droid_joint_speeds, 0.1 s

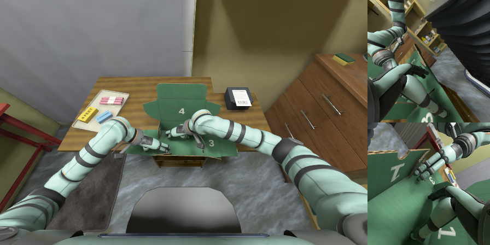R joints 50 31 -58 107 71 -68 2, 411 28 773, 15 2 -99, 7 100 3, 81, tips 13 -9 102, 18 84 106, 4 90 105. L joints 19 39 -24 123 98 -95 -15, 340 120 784, 0 -5 -100, 3 100 -5, 81, tips 13 11 103, 18 -89 104, 3 -90 105. Torso joints 209. Base. Head 0 48. Camera 153 0 1317, 54 0 -84, 0 -100 0

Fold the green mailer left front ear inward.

[0.01, 0.01, 0.00, 0.02, 0.01, -0.02, 0.02, 0.15, 0.000, 0.000, 0.000, 0.000, 0.000, 0.000, 0.000, 0.000, 0.000, 0.16, 0.21, 0.18, -0.25, 0.39, -0.02, -0.21, 0.00, 0.000, 0.000, 0.000, 0.000, 0.019, 0.010, 0.000, 0.000, 0.000, 0.000, 0.000, 0.000, 0.00, 0.00, 0.00]
